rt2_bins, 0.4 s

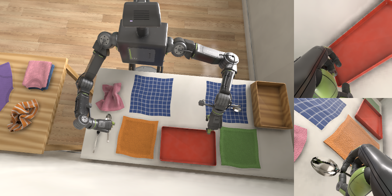R 525 -174 49, -1 1 -100, -4 100 1, 0, tips 17 36 106, 20 53 108, 6 45 64, -10 41 58, -22 41 52. L 469 444 120, 0 1 -100, -100 0 0, 24, tips 17 -20 106, 16 -74 108, 6 -44 74, -10 -40 66, -21 -39 59. Base. Camera 640 90 1125, -29 -3 -96, -10 99 0

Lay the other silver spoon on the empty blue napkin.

0 128 128 129 128 128 128 254 128 128 128 128 128 128 128 128 128 128 128 128 128 128 128 128 128 128 128 128 128 190 128 128 128 128 128 128 128 128 128 128 128 128 128 128 128 128 128 128
